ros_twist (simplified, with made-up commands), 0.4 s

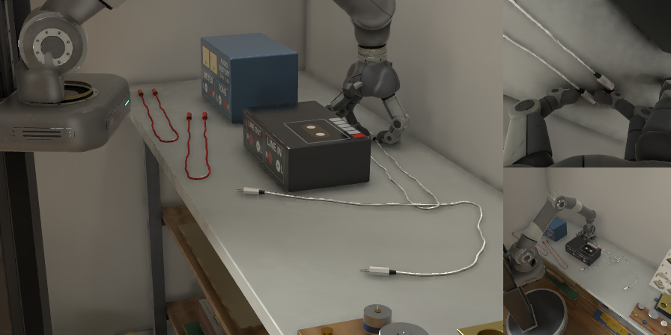R 665 200 5, 5 7 -100, -81 59 0, 24, tips 0 -26 158, 30 124 157, 0 22 160, -30 122 160. Base. Camera 548 -1497 571, -8 93 -35, 100 8 -1

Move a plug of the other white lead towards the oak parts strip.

twist: {linear: {x: 0.000, y: 0.000, z: 0.000}, angular: {x: 0.00, y: 0.00, z: 0.00}}
gripper: {position: 0.012}
thumb: {thumb_x: 0.000, thumb_y: 0.011, thumb_z: 0.001}
index: {index_x: 0.000, index_y: 0.000, index_z: 0.000}
middle: {middle_x: 0.000, middle_y: -0.015, middle_z: 0.000}
ring: {ring_x: 0.000, ring_y: 0.000, ring_z: 0.000}
cmd_vel: {linear: {x: 0.000, y: 0.000}, angular: {z: 0.000}}
